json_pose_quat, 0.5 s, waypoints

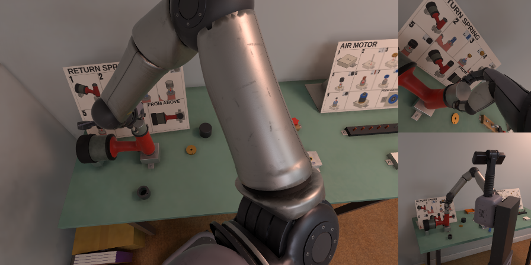R 509 -103 219, 0 0 -100, 78 -63 1, 37, tips 8 13 104, 21 61 105, 6 64 106, -9 36 47. Base. Head -37 57. Camera 107 -43 715, 44 -33 -84, -60 -80 0
{"arm": {"position": [0.509, -0.103, 0.219], "rotation": [0.003, 0.903, 0.429, 0.001], "gripper": 0.037, "thumb": [0.008, 0.013, 0.104], "index": [0.021, 0.061, 0.105], "middle": [0.006, 0.064, 0.106], "ring": [-0.009, 0.036, 0.047]}, "base": [0.000, 0.000, 0.000], "head": [-0.648, 0.990]}

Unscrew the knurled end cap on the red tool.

{"arm": {"position": [0.507, -0.103, 0.220], "rotation": [-0.001, 0.512, 0.859, -0.001], "gripper": 0.023, "thumb": [0.014, 0.044, 0.095], "index": [0.018, 0.048, 0.102], "middle": [0.005, 0.047, 0.100]}, "base": [0.000, 0.000, -0.001], "head": [-0.646, 0.989]}
